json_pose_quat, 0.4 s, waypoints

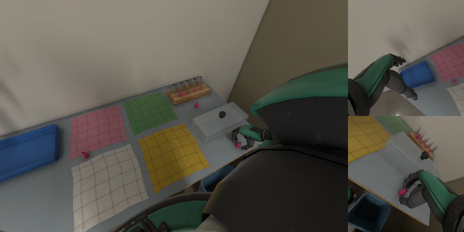R 153 -480 27, 0 0 -100, 100 -8 0, 33, tips 15 23 125, 24 71 126, 6 71 125, -10 40 66, -21 39 60. L 545 240 376, 0 0 -100, -100 0 0, 96, tips 15 12 123, 21 -106 124, 4 -106 125, -13 -107 122, -28 -104 102. Base. Head -36 49. Camera 76 -46 593, 52 -38 -77, -58 -81 2
{"right": {"position": [0.153, -0.480, 0.027], "rotation": [0.002, -0.734, -0.679, -0.001], "gripper": 0.033, "thumb": [0.015, 0.023, 0.125], "index": [0.024, 0.071, 0.126], "middle": [0.006, 0.071, 0.125], "ring": [-0.010, 0.040, 0.066], "little": [-0.021, 0.039, 0.060]}, "left": {"position": [0.545, 0.240, 0.376], "rotation": [0.001, 0.707, -0.707, -0.001], "gripper": 0.096, "thumb": [0.015, 0.012, 0.123], "index": [0.021, -0.106, 0.124], "middle": [0.004, -0.106, 0.125], "ring": [-0.013, -0.107, 0.122], "little": [-0.028, -0.104, 0.102]}, "base": [0.000, 0.000, 0.000], "head": [-0.621, 0.848]}

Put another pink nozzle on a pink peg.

{"right": {"position": [0.154, -0.479, 0.017], "rotation": [0.001, -0.734, -0.679, -0.001], "thumb": [0.015, 0.022, 0.125], "middle": [0.007, 0.071, 0.125]}, "left": {"position": [0.546, 0.241, 0.376]}}
